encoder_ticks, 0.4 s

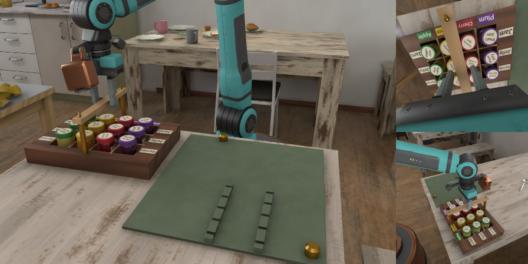R joints 14 4 101 0 75 -25, 677 -154 144, 0 0 -100, -18 98 0, 40. Camera 1388 472 467, -82 -40 -42, -44 90 -1
2208,2099,3192,2050,2899,1767,40

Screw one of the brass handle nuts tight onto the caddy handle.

2208,2097,3180,2050,2913,1767,42
